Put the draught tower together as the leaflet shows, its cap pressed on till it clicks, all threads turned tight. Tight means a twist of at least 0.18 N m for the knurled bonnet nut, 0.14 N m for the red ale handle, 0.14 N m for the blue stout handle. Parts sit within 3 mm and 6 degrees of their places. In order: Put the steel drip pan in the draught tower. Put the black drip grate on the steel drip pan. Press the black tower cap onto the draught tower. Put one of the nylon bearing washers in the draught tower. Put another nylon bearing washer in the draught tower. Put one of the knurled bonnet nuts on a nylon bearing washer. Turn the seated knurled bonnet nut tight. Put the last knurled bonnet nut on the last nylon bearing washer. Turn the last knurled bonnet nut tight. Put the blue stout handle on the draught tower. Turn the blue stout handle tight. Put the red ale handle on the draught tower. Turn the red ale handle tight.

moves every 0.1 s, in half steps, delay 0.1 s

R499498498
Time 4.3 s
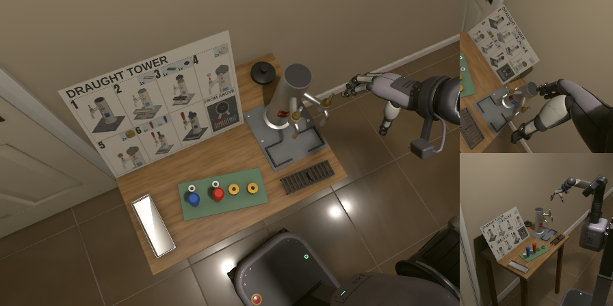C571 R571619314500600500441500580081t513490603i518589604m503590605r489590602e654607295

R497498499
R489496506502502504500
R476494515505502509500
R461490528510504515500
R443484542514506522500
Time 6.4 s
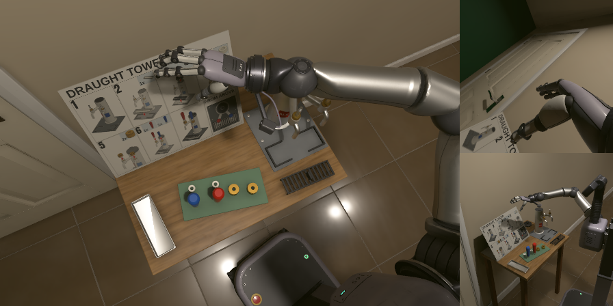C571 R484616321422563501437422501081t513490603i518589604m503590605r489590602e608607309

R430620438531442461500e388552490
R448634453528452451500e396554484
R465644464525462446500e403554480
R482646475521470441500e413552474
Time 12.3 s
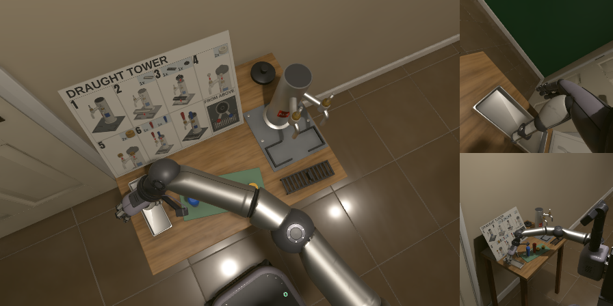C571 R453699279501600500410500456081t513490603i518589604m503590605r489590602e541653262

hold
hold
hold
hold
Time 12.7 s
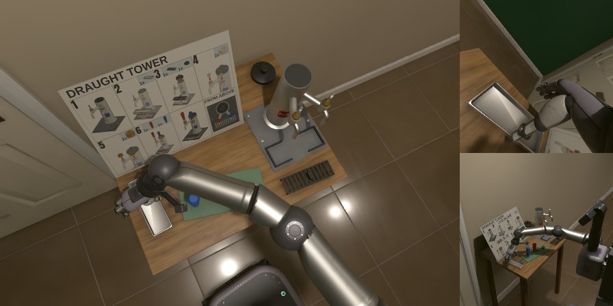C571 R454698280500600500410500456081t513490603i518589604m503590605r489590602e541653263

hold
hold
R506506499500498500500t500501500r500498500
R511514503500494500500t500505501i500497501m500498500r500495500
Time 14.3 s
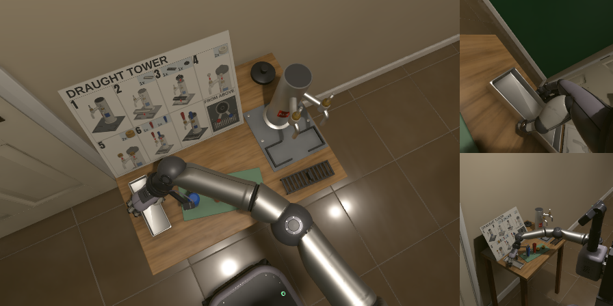C571 R457710281500600500413500451057t513505605i517574606m503573605r490572602e543658265

Rt500516499i500498500m500498499r500498500
Rt501521498i500495500m500496499
Rt500517498i500492500m500495499
Rt500518498i500490499m500492499
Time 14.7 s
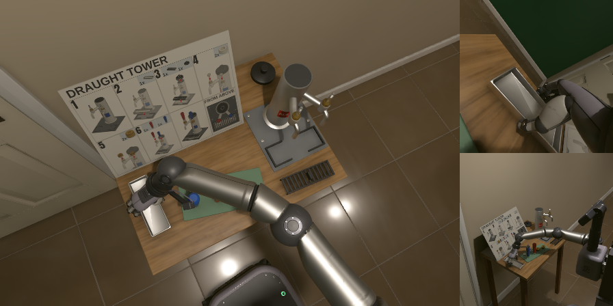C571 R457710281500600500413500451054t513507605i517574606m503573605r489573602e543659265

Rt500517498r500496500
hold
Ri500491500
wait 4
R503496496
hold
hold
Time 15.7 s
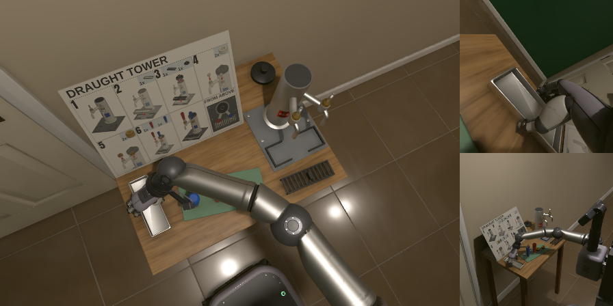C571 R457710281500600500413500451053t513507604i517573605m503573605r489572602e543659265

R501496497
hold
hold
R499486498
R501472497t499518498
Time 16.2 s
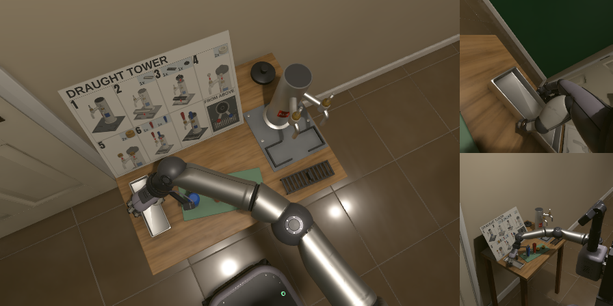C571 R457710281500600500413500451053t514507604i517573605m503572605r489572602e543658265

R505450497
R517430498
R533404498
R550386500e560438527
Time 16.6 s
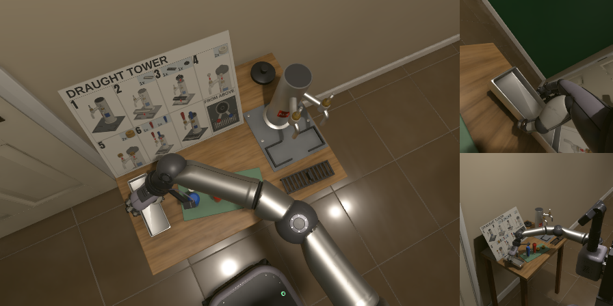C571 R458702281500600500413500451053t513507604i517573605m503572605r489572602e545655266

R564380500e572436527
R573386501500502500500e580440525
R576404502500514500500e589442522
R577422504500528500500e598446518
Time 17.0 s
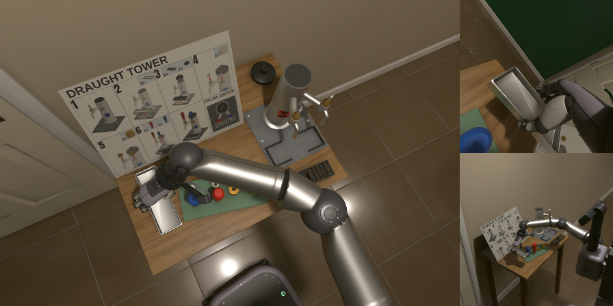C571 R469683282499600500412500452053t513507604i517573605m503572605r489572602e556644270

R581444506500540500500e607450513
R587460510499546498500e612454506
R595474512499550498500e616462501
R598482513499550498500e617470494
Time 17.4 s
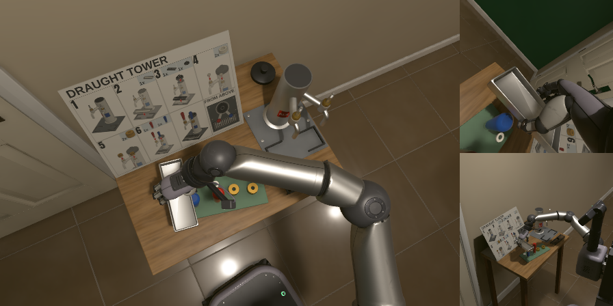C571 R482674283500600500404500472053t513507604i517573605m503572605r489572602e573636273

R601490514500550500500t498518498r501497500
R603494515500550500500
R604500516500550500500
R604504516500548500500
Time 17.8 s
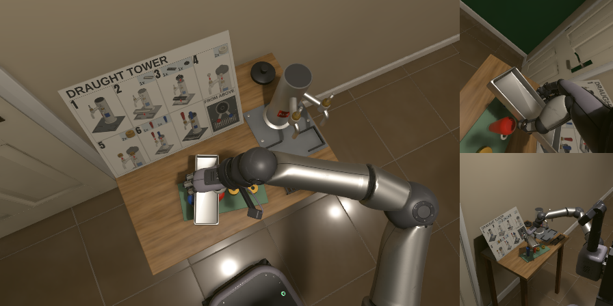C571 R499673286500600500400500501053t512507604i517573605m503573605r489573602e592631271

R603508517500548500500
R603512519499548498500e596518471
R600518521499550498500
R598526522499550498500
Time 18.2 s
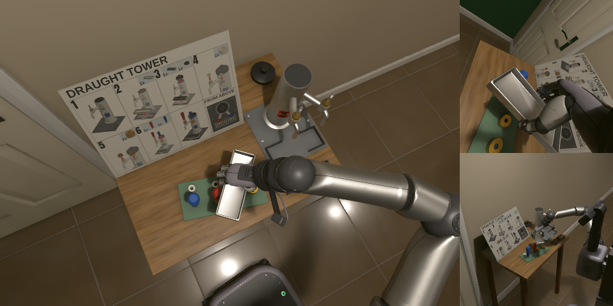C571 R517675290500600500404500529053t512507604i517573605m503573605r490573602e610631266

R595532524500550500500
R593538525500550500500
R591540526500550500500
R589542527499548498500
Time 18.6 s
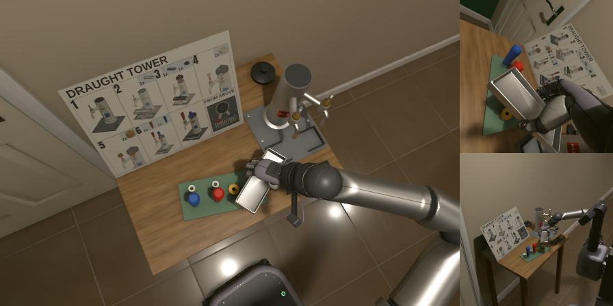C571 R533681294499600500417499555053t512507604i517573605m503573605r490573602e623637261

R589544530499548498500
R588544532501548497500
R584546534502550499500t501518498m501493500
R581546540502548499500
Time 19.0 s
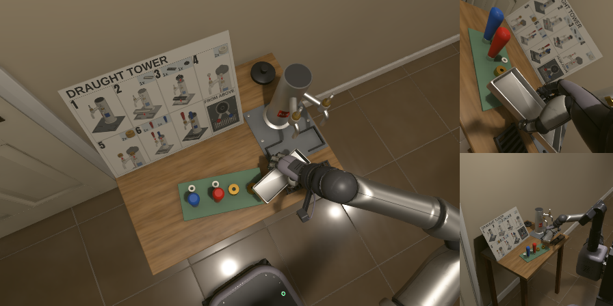C571 R548688299500600500435500576053t512507604i517573605m503573605r490573602e633647256

R577548554500536500500
R572552570499522498500
R557552590499510498500
R542550600
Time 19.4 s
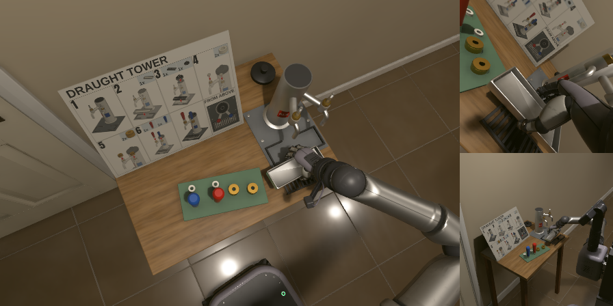C571 R560697309500600500451500587053t513507604i518573605m504573606r490573602e638656252

R522540595502502499500
R507528580
R499518557
R496510539
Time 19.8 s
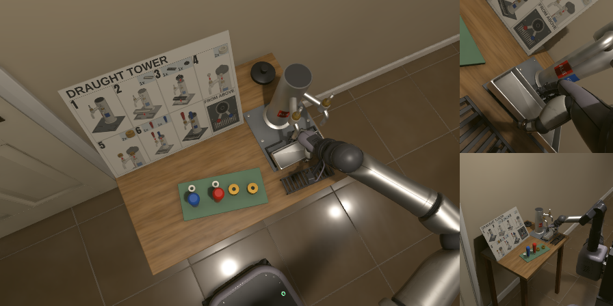C571 R565704324500600499452501588053t513507604i518573605m504573606r490573602e634652255

R496504522
R496500514
hold
R498498501
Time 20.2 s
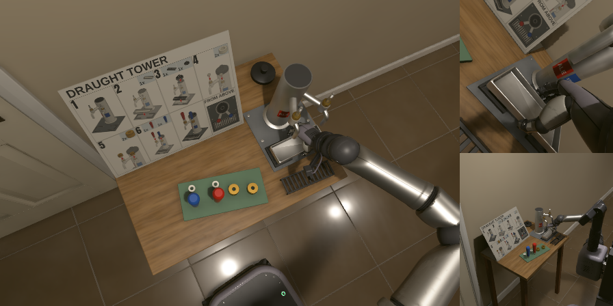C571 R564705328500600500452500588053t513507604i518573605m504573606r490573602e631649258

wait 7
R497498499
hold
hold
hold
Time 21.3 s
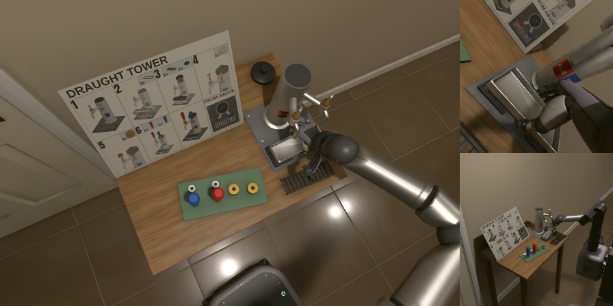C571 R564705329500600500452500588053t513507604i518573605m504573606r490573602e631649259

hold
R498500496506502503500
R498502496514504506500
R500504496521504509500
R501506493521504509500
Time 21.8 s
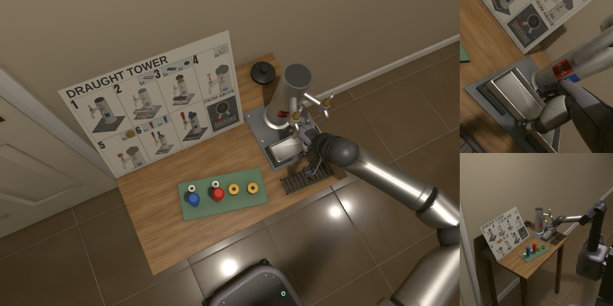C571 R564705329498600504453495588053t513507604i518573605m504573606r490573602e632650258

R501508493515502508500
R499508494
R500506496
R501504493497500499500
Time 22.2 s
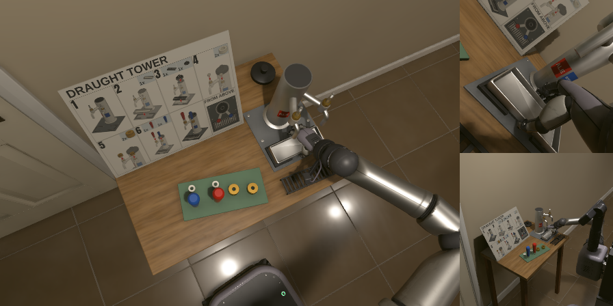C571 R564707328494599513455486588053t513507604i518573605m504573606r490573602e635654255

R500504496491500496500
R497504499485500492500
R496508502481500490500
R496508502481500490500
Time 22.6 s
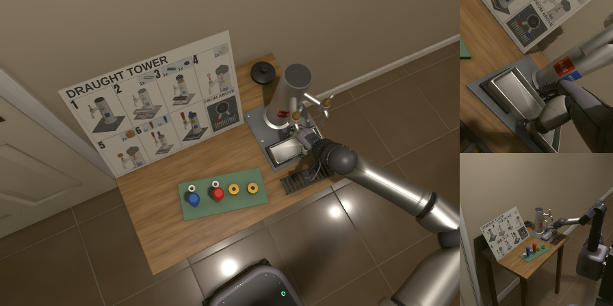C571 R564708328496600508455492589053t513507604i518573605m504573606r490573602e634653256

hold
hold
R499498498497500499500
hold
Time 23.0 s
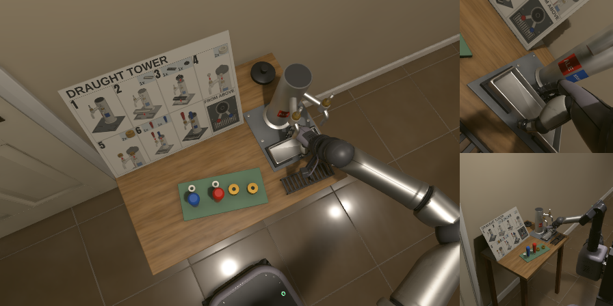C571 R564709328500600501454499589053t513507604i518573605m504573606r490573602e630649259

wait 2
Rt501509499i500495500m500496499r500498500
R499498498t501500500i500499500m500499500r500499500
Rt500499500i500502500m500502500r500502500
R499496498t500498500i500503500m500503500r500503500
R499492498t500497500i500504500m500504500r500505500
R499484498t500493500i500506500m500506500r500506500e504508498
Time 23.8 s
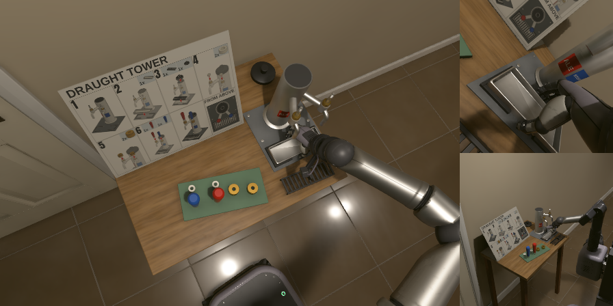C571 R564709328500600500454500589057t513505604i518575605m504575606r490574602e630649259

R499470498i500504500m500504500
R499462498t499496500
R499466498
hold
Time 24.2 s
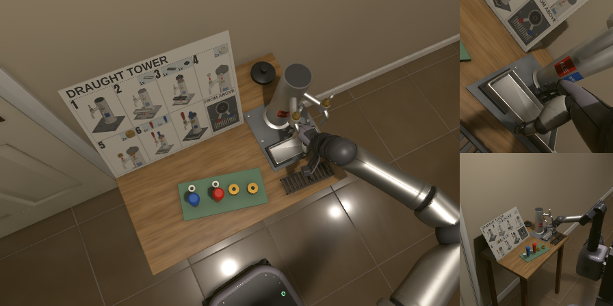C571 R564706328500600500454500589069t513499604i518580605m504580606r490580603e631650259

hold
R497496499
hold
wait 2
Rt500498500i499503500m499489498r500494500
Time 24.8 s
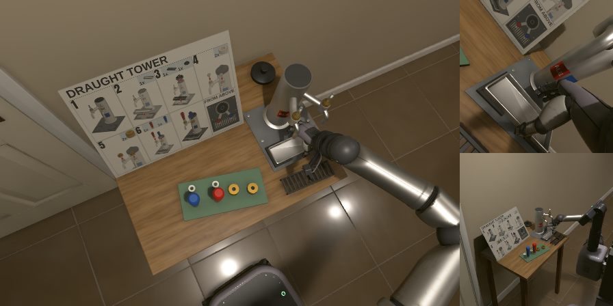C571 R564703328500600500454500589069t513499604i518580605m504580605r490580602e631649258

Rt500495500i497506500m500469486r500474493
Rt500492499i495508499m501459466r501458475
Rt500493499m502469461r502462460
Rm501486474r502478461
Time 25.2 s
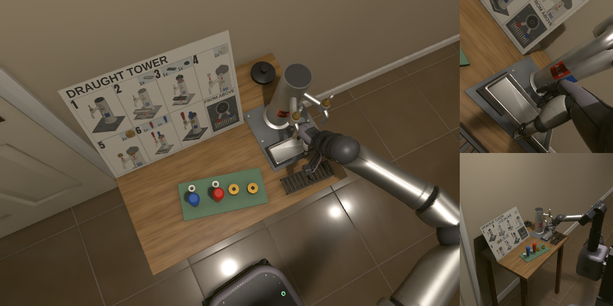C571 R564703328500600500454500589060t512493604i514587605m504543584r490546589e631649258

Ri499502499
Rm500499495
Rm500500496r500500496
R502498495t500502501i500501500
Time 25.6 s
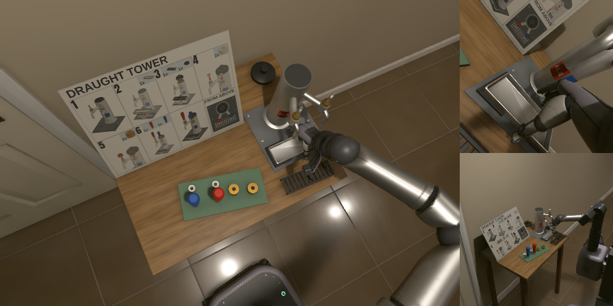C571 R564703328500600500454500589060t512490603i513587605m505536565r492533557e631649258

R503494489502500499500
R506492481501502497500t500501500i500498500
R506490477t500507502i500490503m500500499r500500499
R506488474501502497500t500503501i500495501m501500500r500500501
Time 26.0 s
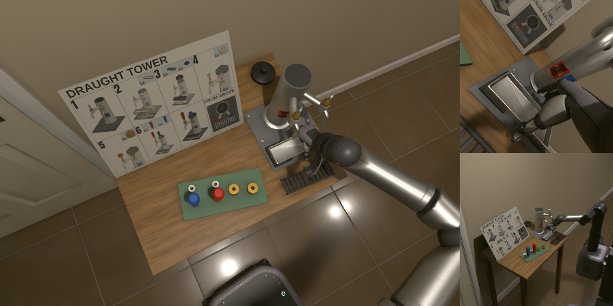C571 R565702326501600500455500589058t512491604i513586605m505537563r492534555e632650258

R508488473503502496500t500504501i500498500r500500501
R507488471503502496500t500503500i500499499r500500501
R507488471503504496500i500501499
R507490471t500503500i500502499m499500500
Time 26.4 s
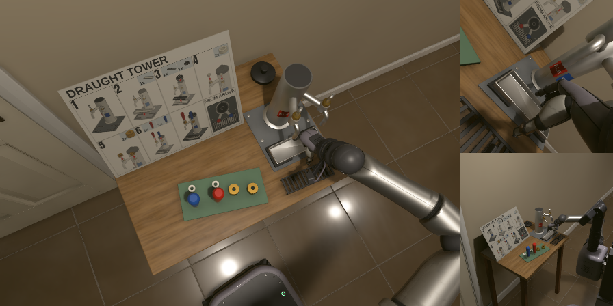C571 R566701322502600502456500590048t513497605i513578607m506537562r492534556e635653255

R508490473501504497500t500503499i500503498
R508490473500502496500i500497498
R508488473500502496500t500503500i500503499
R507490471501502497500t500505500i500508498
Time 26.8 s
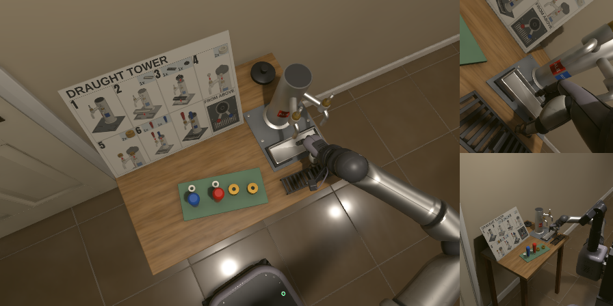C571 R568699318504600502458500591043t513500604i513575607m505537562r492534556e637656253

R507490471503502496500t500505500
R507492471503502496500
R507490471503502496500t500504500
R507492471501504497500t500504500
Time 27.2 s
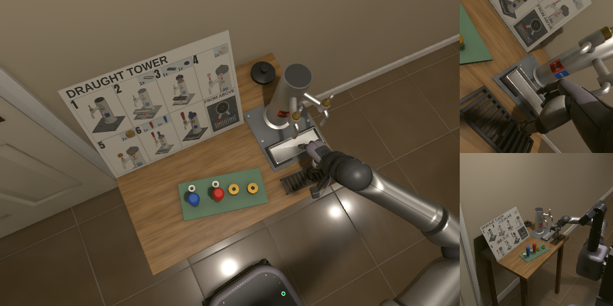C571 R569698313506600503459499591043t513505604i513585605m505537562r492534556e639659250

R507492471500504496500t500504500
R506492469t500503500
R505490468502502495500t500502500
R506492469t500502500
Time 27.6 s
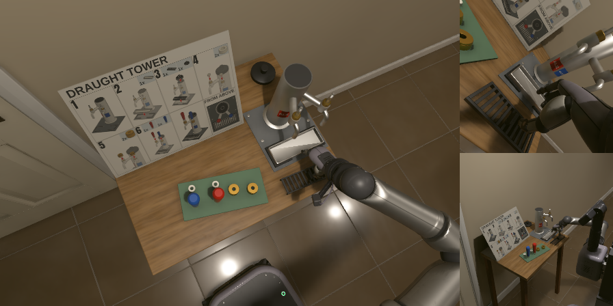C571 R571697309508600503460500592039t513509604i513585605m505537562r492534556e641663248

R506492474501502497500t500502500
R504494482501502497500
R501496488t500502500
hold
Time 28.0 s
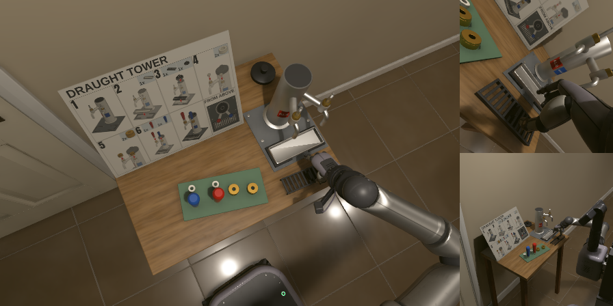C571 R572695305510599504461500592037t513511604i513585605m505537562r492534556e642665246

Rt500502500
hold
Rt500502500
Rt500501500i500495501r500500499
Rt500510499i500485503m500500498r500500498
Rt500501500i500493500m501500500r500500499
Ri500492499
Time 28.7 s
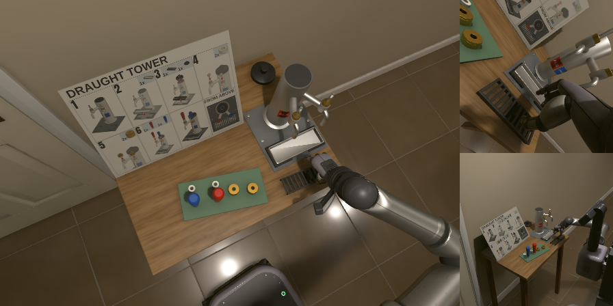C571 R572695304510599504461500592031t513515604i513580606m505537562r492534555e642666246

Ri500498498m500500501r500500501
Ri500494499
Rt500502500i500498500
Rt501515497i501486499m500500498r500500498
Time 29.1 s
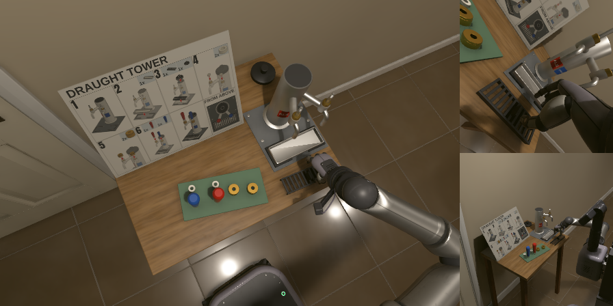C571 R572695304510599504461500592027t513515604i513572605m505537562r492534555e642666246

R500504500t500499500i500496500m500500501r500501500
R500514500t500497500i500499500m500500501r500500501
R502526499t499491501i499502500m500500501r500500501
R502536499
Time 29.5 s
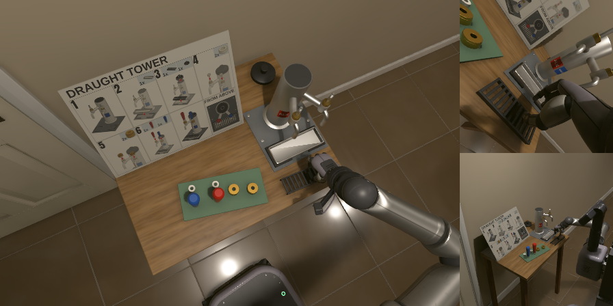C571 R572696304510599504461500592020t513518604i513564605m505536562r492534555e642666246

R502540499t500498500
R501542497
R499534498
R499528498t500503500i500497500
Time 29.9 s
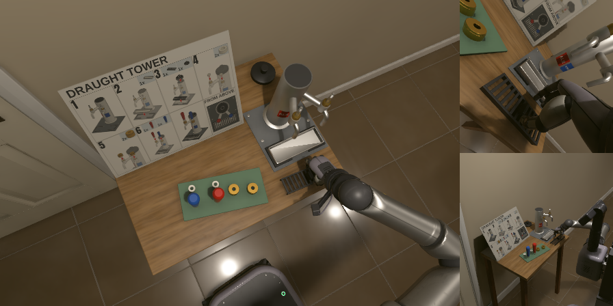C571 R572703304510599504461500592024t512514604i512565605m505537562r492534555e643668244

R499518498t500511500i500489500
R497510499t500512500i500488500
R497504499t500511500i501488500
Rt500501499i500497499
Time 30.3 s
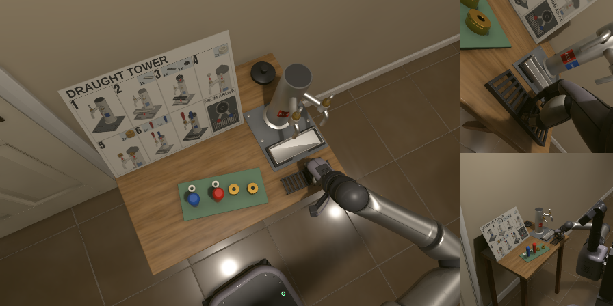C571 R572706304510599504461500592013t513522604i512557606m505536562r492534555e643668244

Rt501506498i502492497m500500498r500500498
Rt501512496i502487495m500500497
Rt502513496r500500497
Rt501514496m500500497
Rm500500497r500500498
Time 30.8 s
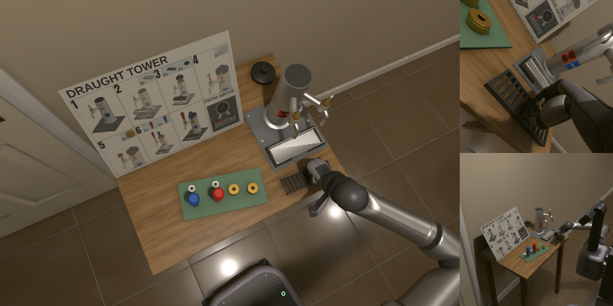C571 R572707304510599504461500592010t513523604i513554605m505537560r492534553e643668244

Rr500500498
Rm500500497r500500498
hold
Rm500500497r500500498
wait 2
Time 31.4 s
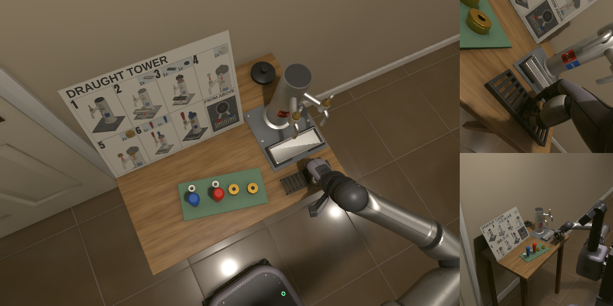C571 R572707304510599504461500592010t513523604i513554605m505537555r492534550e643668244

R499488498m500501498r500501498
R498478501
R496468509
R492462523500498500500
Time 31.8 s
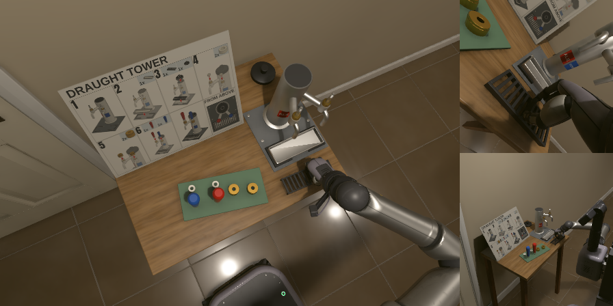C571 R572705304510599504461500592011t513523604i513555605m505538553r492535548e643668244

R487460548t502513497r500501499
R480460572500496500500
R475472588500494500500
R471486593500494500500
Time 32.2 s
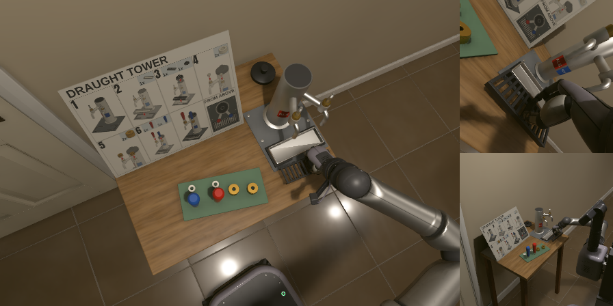C571 R570699312510599504460500592011t513523604i513555605m505538552r492536547e640662249

R473498580
R476504565503496501500
R483504545
R488504532
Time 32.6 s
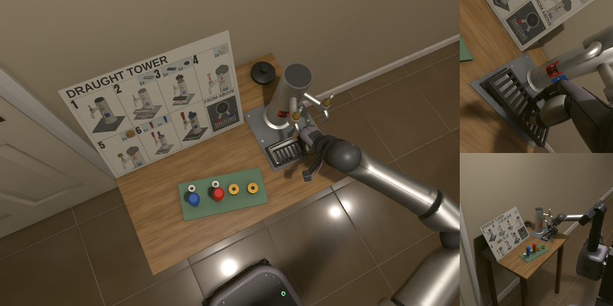C571 R566698326510599504458500591011t513523604i513555605m505538552r492536547e633650257

R492502518500498500500
hold
R497500504
hold
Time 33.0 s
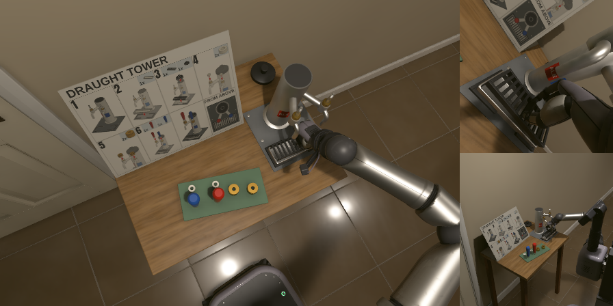C571 R565699329510599504457500590011t513523604i513555605m505538552r492536547e630647259

hold
hold
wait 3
R498498496504498503500t500513496
R500498496509494504500
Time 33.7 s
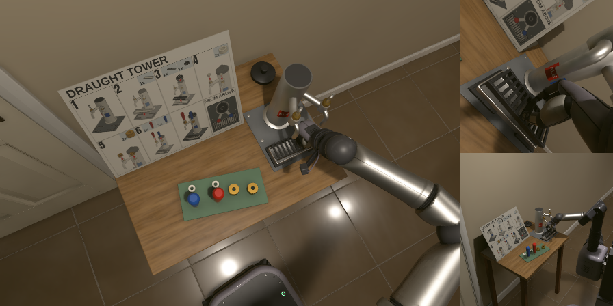C571 R565699329510599504456500590011t513523604i513555605m505538552r492536547e629647259

R501500493515494508500
R502504492518496508500
R501506490515498508500
R500508491
